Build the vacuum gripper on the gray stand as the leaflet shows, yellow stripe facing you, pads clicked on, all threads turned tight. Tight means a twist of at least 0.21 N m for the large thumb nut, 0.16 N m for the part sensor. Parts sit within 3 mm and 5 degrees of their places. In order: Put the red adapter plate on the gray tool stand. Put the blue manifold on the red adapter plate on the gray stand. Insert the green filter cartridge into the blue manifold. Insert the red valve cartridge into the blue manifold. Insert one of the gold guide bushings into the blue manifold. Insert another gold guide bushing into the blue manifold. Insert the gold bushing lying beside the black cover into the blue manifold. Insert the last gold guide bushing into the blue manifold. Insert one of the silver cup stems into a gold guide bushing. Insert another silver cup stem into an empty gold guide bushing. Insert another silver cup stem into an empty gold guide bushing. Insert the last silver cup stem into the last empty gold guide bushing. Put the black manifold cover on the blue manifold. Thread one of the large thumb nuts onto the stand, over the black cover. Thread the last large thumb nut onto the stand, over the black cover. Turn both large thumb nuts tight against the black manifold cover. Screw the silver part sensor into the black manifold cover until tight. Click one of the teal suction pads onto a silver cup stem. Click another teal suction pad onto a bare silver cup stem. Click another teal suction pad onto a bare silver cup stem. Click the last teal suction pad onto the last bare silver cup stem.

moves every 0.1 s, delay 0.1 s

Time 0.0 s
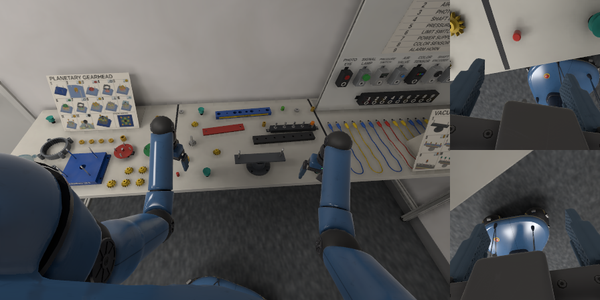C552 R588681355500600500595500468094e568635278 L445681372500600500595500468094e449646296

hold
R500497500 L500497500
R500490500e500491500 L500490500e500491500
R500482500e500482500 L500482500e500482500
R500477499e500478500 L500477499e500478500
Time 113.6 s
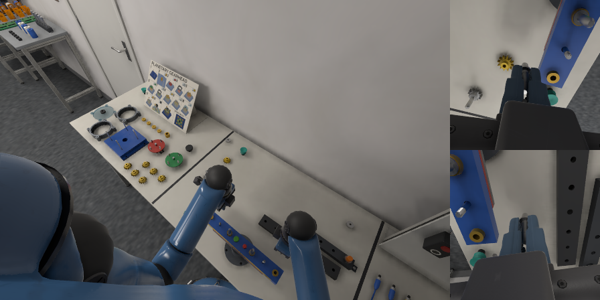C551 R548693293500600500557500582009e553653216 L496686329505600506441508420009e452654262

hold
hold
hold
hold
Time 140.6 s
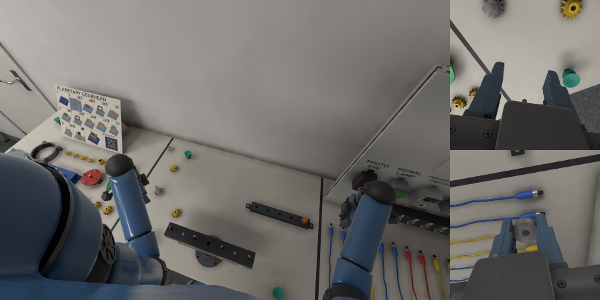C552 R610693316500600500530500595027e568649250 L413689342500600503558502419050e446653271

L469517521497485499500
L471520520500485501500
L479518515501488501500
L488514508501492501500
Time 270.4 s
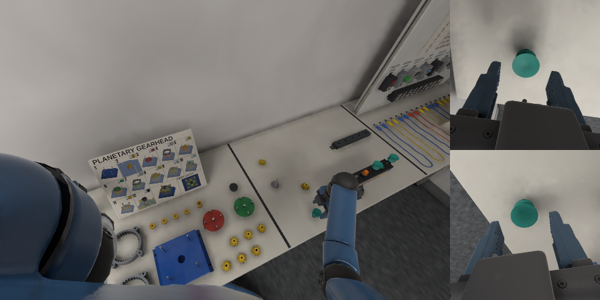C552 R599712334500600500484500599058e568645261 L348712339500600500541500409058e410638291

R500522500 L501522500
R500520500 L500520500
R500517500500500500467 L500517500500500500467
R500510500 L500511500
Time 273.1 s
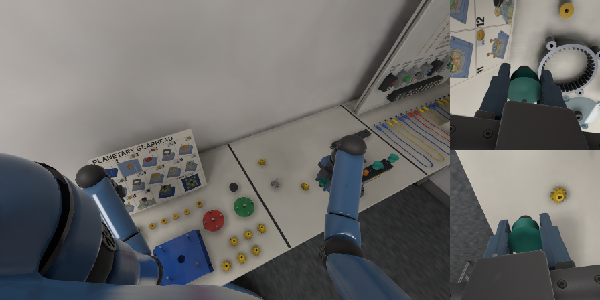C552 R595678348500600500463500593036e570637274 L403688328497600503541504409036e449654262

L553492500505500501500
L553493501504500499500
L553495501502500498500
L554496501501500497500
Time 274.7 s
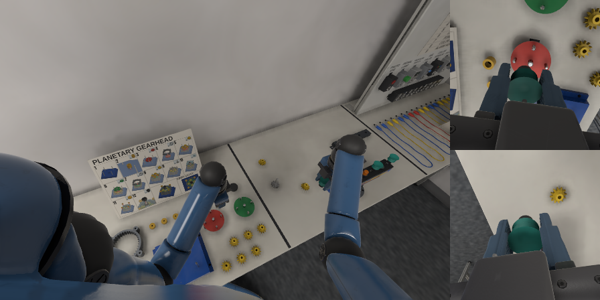C552 R595678348500600500464500593036e570637274 L498683333505599509540506409036e456653267

L554502507496500501500
L553502509495500502500
L552502510495500503500
L552502511496500502500
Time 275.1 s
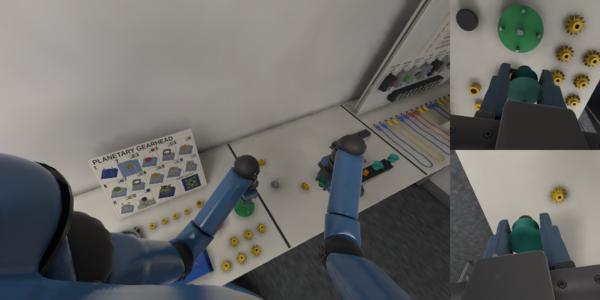C552 R595678348500600500464500593036e570637274 L522684337502600503540502408036e471649281

L552502513498500501500
L550502516
L546502518
L535501517
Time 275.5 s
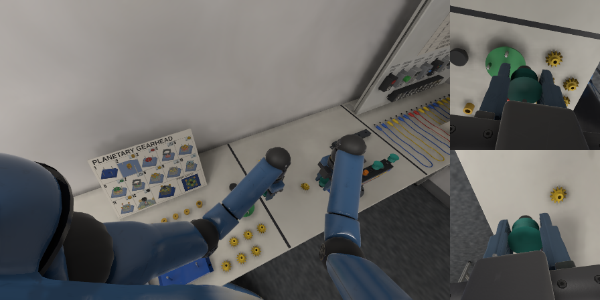C552 R594678348500600500464500593036e569637274 L544685343500600500540500408036e487639292

L523500515
L512499509
L503499503
hold
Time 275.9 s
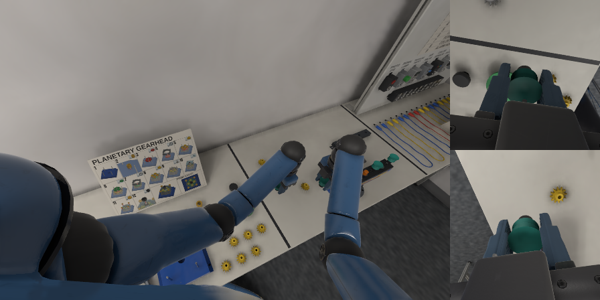C552 R594678348500600500464500593036e569637274 L552686348500600500540500408036e492635296

hold
hold
B503495500
B509486500
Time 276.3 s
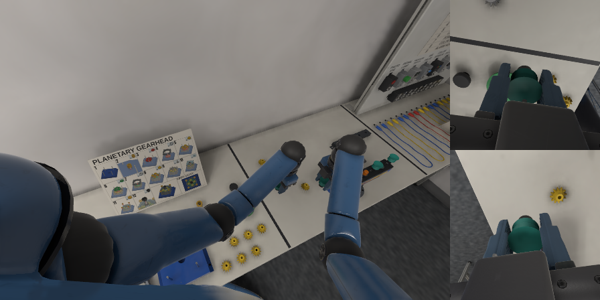C552 R595678348500600500464500593036e571637274 L553686348500600500540500408036e493635296

B515475500
B520466500
R507503501 B525460500
B527456499
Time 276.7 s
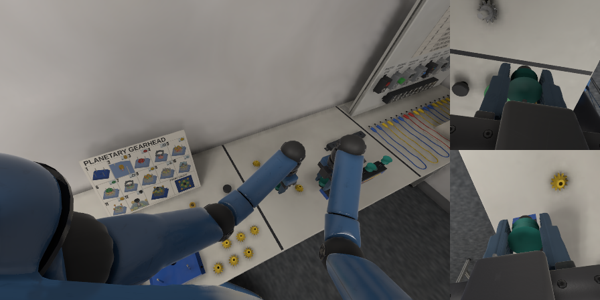C552 R595678348501600500463500593036e574637275 L553685348501600500540500408036e497635297

L502500500500500501500 B528454499
B527455500
B525459500
B521465500
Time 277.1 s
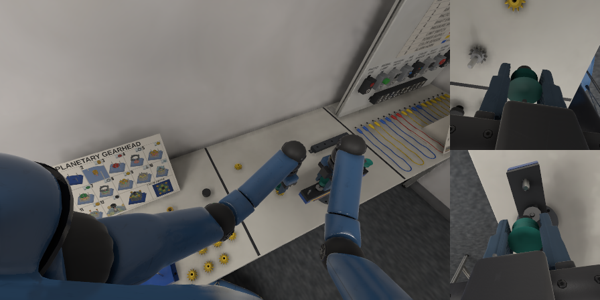C552 R594678348500600500464500593036e571637274 L552686348499600500540500408036e494635296

B516474500
B510483500
hold
hold
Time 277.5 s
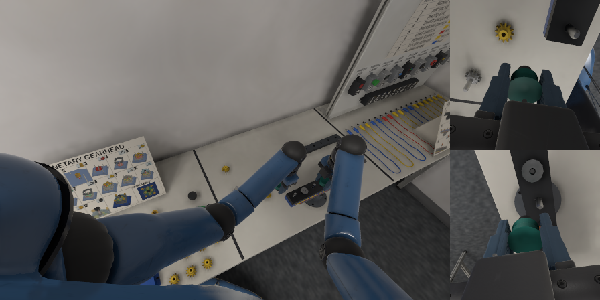C552 R594679348499600499464500593036e568637274 L552686348499600500540500408036e491635295

L495498499
hold
hold
hold
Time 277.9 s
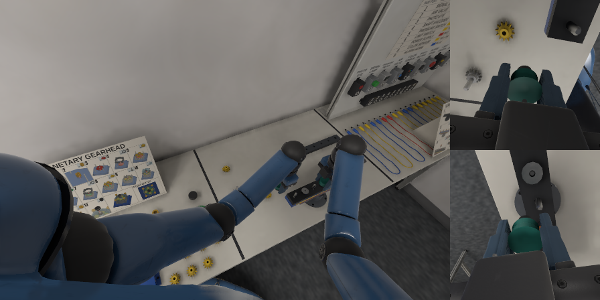C552 R595678348500600500463500593036e571637275 L553685348500600500540500408036e494635296

R500508506500498500500
R495513512500497500500
R493513511500497500500
R494511508501498500500
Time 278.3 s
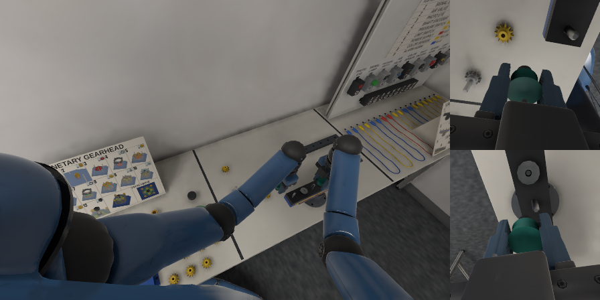C552 R593682351500600499461501592036e568636277 L552686348500600500540500408036e492635296

R496506504501499500500
hold
hold
hold
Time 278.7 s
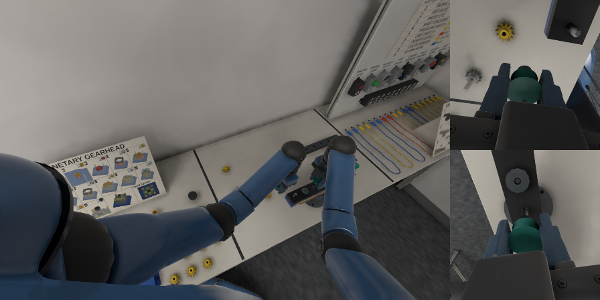C552 R592684353500600500459500591036e569636277 L553686348500600500540500408036e493635296

hold
R500501500
R501502500499500500500
R501503500
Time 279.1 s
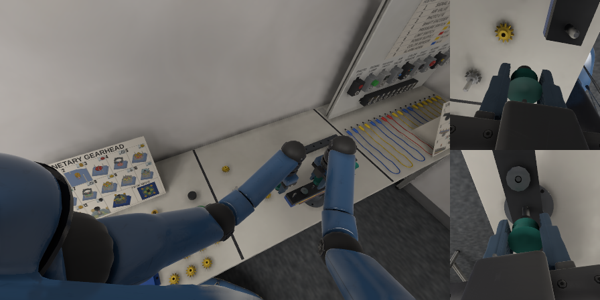C552 R593685353500600500459500591036e569635277 L552686348500600500540500408036e493635296

R500504500
R500505500
R500505500
R500505500
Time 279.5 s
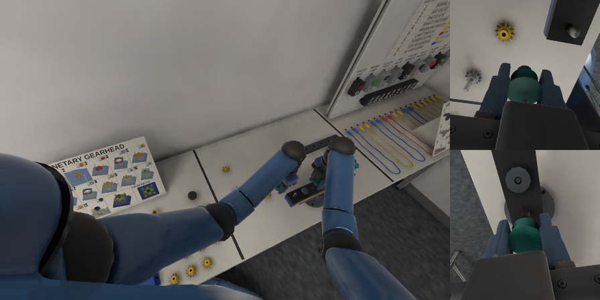C552 R593687353500600499459501591036e569635277 L552686348500600500540500408036e493635296

R500505500
R500505500
R500505500
R500507499
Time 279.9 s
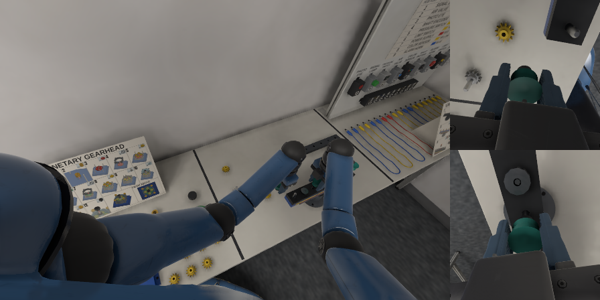C552 R593689353500600499459501591036e570635278 L553686348500600500540500408036e493635296

R500510499
R500512500
R500513500
hold
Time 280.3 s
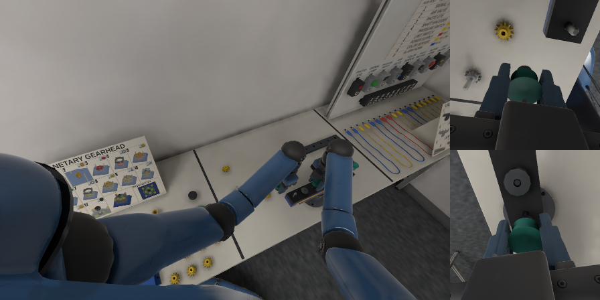C551 R593689354500600500460500591036e570635279 L553685349500600500540500408036e493635297

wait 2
R500511499
R500509499
R500506499
R500504499
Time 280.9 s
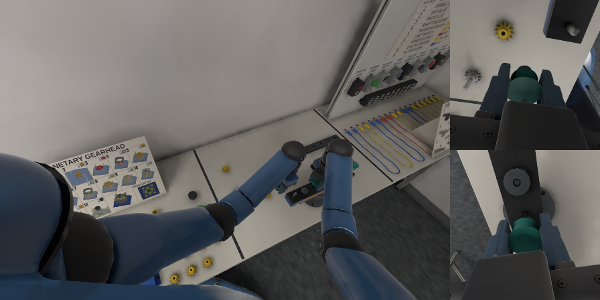C551 R593689354500600500460500591036e570635278 L553685349500600500540500408036e493635297

R500501499
R500499499
R500497499
hold
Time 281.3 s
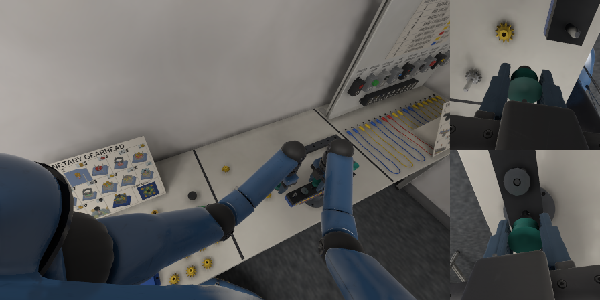C552 R593689353500600499459501591036e569635277 L552686348500600500540500408036e493635296

R500499500
R500500500
hold
hold
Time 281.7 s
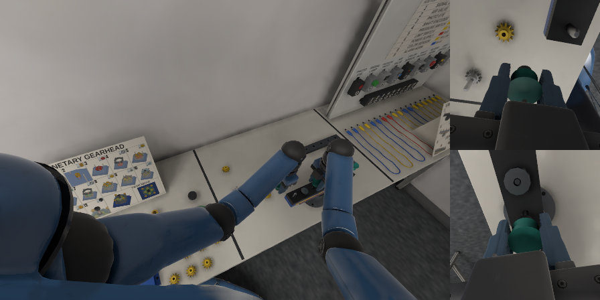C552 R593689353500600499459501591036e569635277 L552686348500600500540500408036e493635296

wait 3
R499499500
hold
hold
R500500499500500500515
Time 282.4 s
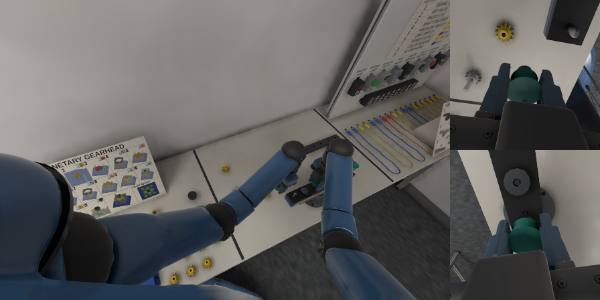C552 R593689353500600499459501591036e569635277 L552686348500600500540500408036e493635296

hold
hold
hold
hold
hold
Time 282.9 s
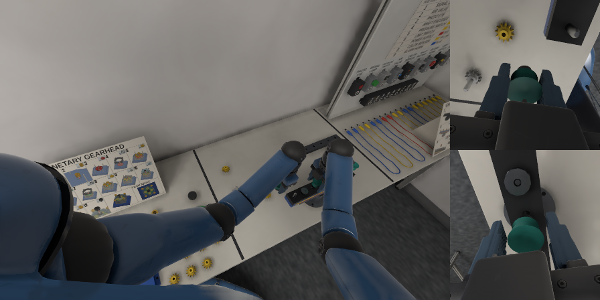C552 R593689353500600499459501591051e569635277 L552686348500600500540500408036e493635296

hold
R499492500
R500481500
R507473498
R517469494501500499500
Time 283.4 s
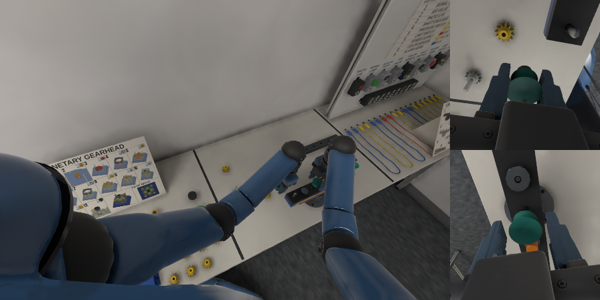C552 R594682352500600499459501591051e570635277 L552686348500600500540500408036e493635296

R528469491 L508496497
R537473488501500500500 L518492494
R535480488501500500500 L530490491
R526488491501500500500 L539490488500499500500
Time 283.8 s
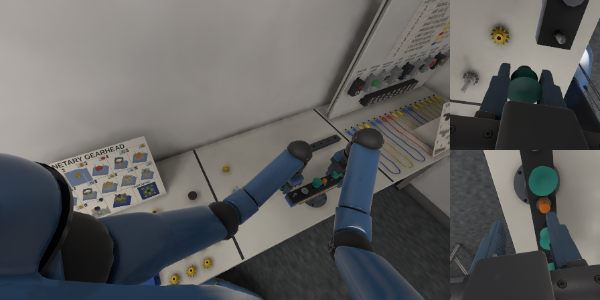C552 R608670348501600501459499591051e576634277 L560683346500600500540500408036e498631297

R515493495 L532497489
R505498498 L518508494
L507510498
hold
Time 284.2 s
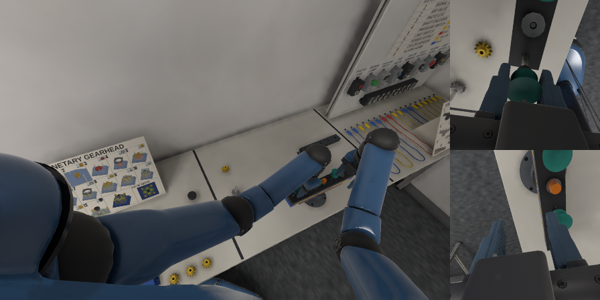C552 R611668347500600502459498591051e578633277 L570685343499600500541500409036e504626297

hold
hold
hold
hold
